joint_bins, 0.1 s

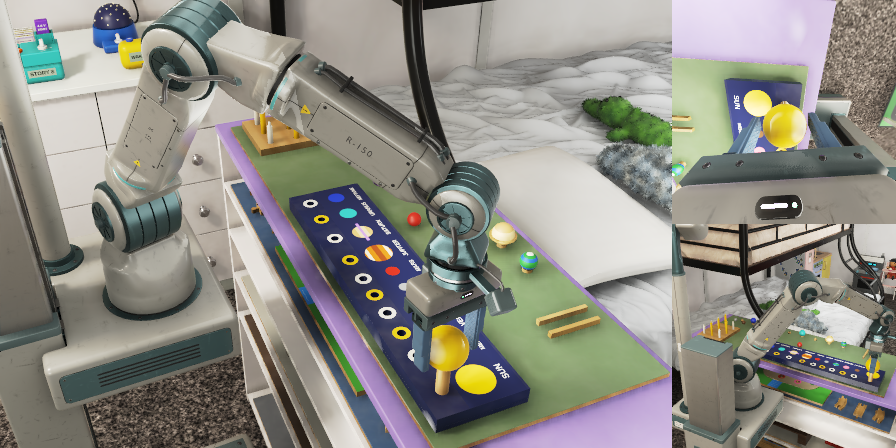R joints 74 29 24 92 -13 62 -142, 356 -441 110, 0 1 -100, -100 -10 0, 68. Torso joints 542. Base. Camera -49 -999 754, 34 76 -56, 91 -42 -1

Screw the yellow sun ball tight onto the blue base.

128 128 128 128 128 128 128 157 128 128 128 128
